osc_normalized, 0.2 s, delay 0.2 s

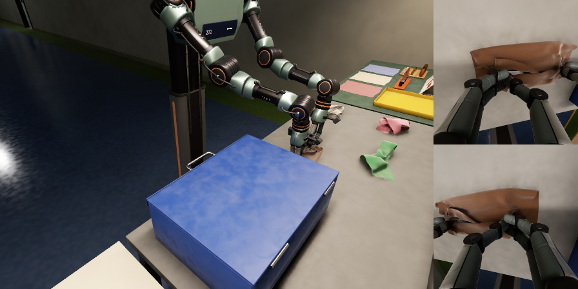R 608 -68 873, 2 22 -98, 1 -98 -22, 0, tips 0 -4 146, 12 5 147, -12 4 148. L 597 75 878, 0 -24 -97, 1 -97 24, 0, tips 0 5 146, 12 -3 146, -12 -6 147. Base. Camera 915 -910 1458, -56 63 -54, 75 66 0

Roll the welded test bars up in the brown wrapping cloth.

[0.027, 0.003, -0.013, -0.019, -0.027, -0.003, 1.00, 0.000, 0.000, 0.000, 0.000, 0.000, 0.000, 0.000, 0.000, 0.000, 0.024, -0.001, -0.019, 0.023, -0.017, -0.001, 1.00, 0.000, 0.000, 0.000, 0.000, 0.000, 0.000, 0.000, 0.000, 0.000, 0.000, 0.000, 0.000]
